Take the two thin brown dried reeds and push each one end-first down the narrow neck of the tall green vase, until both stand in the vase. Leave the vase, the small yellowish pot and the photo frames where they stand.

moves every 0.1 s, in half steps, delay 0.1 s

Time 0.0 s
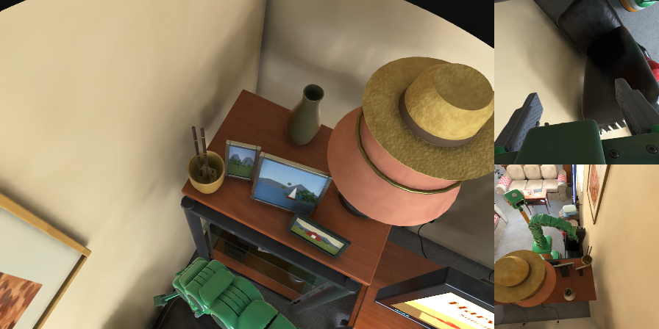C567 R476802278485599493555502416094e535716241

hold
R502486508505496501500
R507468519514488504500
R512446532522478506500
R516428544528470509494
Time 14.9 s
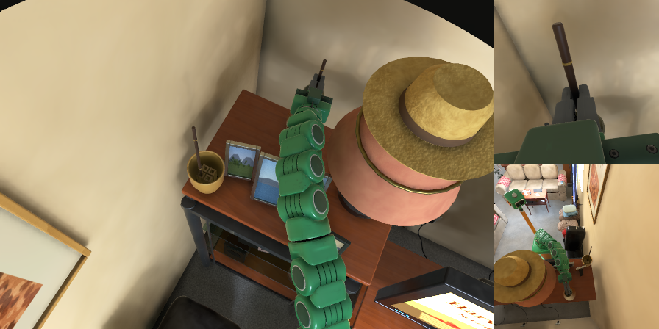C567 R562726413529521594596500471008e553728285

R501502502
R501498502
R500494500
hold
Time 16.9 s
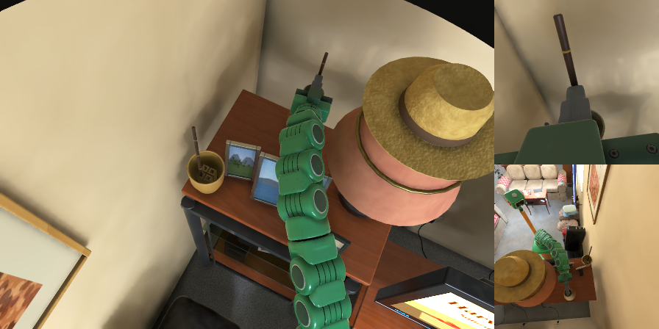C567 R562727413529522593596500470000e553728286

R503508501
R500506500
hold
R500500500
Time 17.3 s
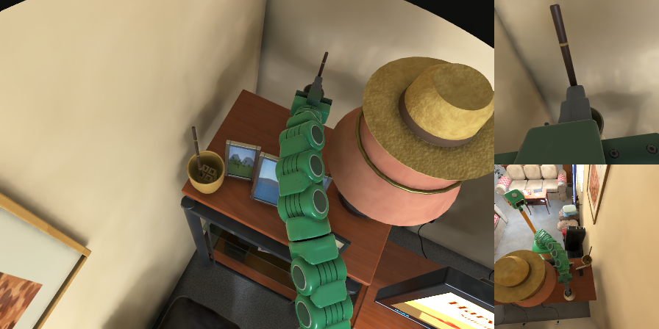C567 R563729413529522593596500470000e553728285

hold
hold
R500500500500500500524
hold
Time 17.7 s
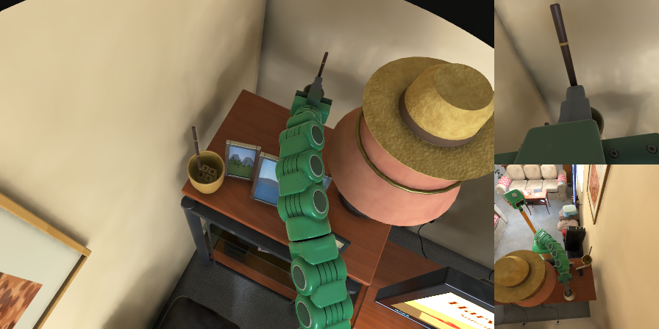C567 R563729413529522593596500470000e553728285

hold
hold
hold
hold
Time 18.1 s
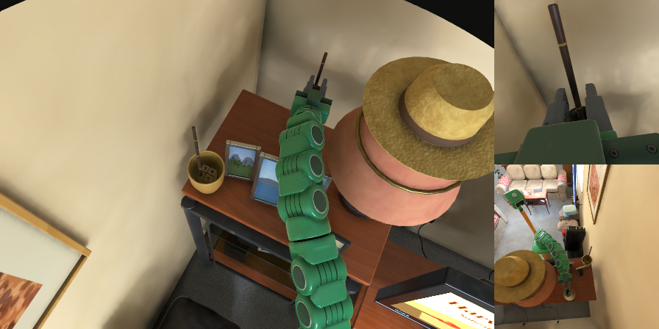C567 R563729413529522593596500470024e553728285

R501494506
R505488516
R505488520
R506488522
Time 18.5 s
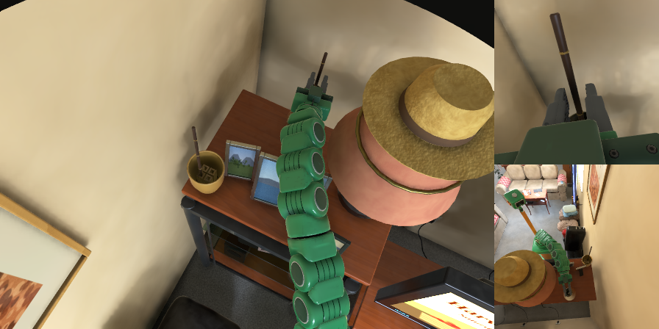C567 R563727416529522593596500470024e552730289

R503488517
hold
hold
R500500500502500499476
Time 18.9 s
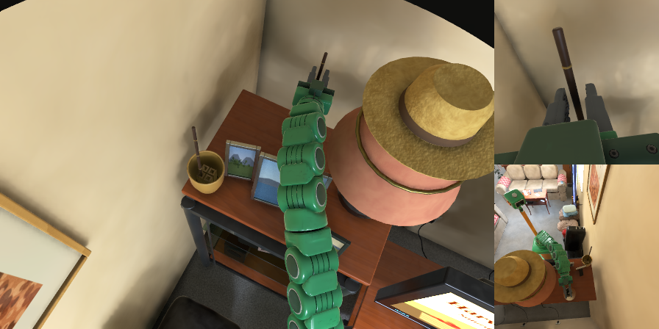C567 R564725418529522593596500470024e550732292

hold
hold
hold
hold
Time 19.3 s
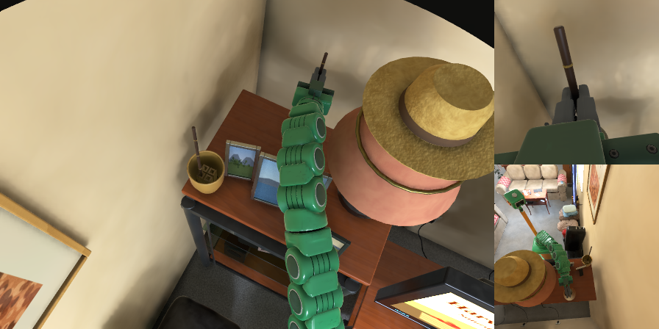C567 R564726418529522593596500470007e550732292

hold
hold
hold
hold
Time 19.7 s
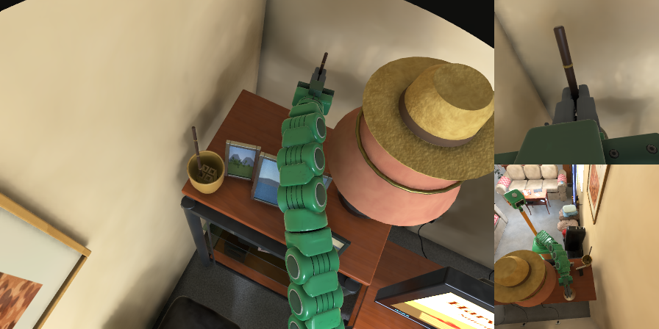C567 R564726418529522593596500470007e551732292

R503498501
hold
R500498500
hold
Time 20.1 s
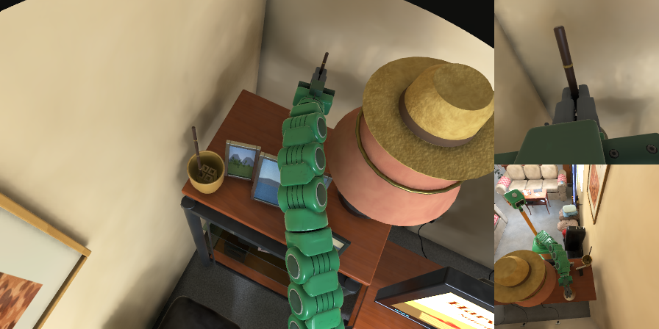C567 R564726418529522593596500470007e551732292

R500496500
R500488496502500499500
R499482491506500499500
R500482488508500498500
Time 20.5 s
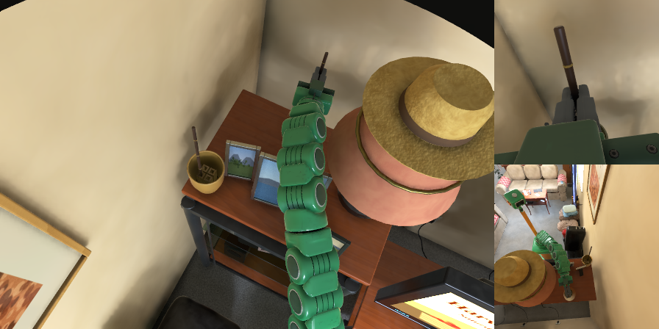C567 R564724417529519594595500470008e551731290

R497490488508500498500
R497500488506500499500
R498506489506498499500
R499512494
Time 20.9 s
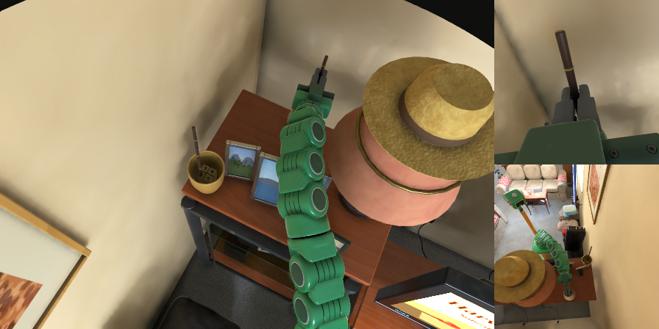C567 R564723415529513595596500470009e553729286

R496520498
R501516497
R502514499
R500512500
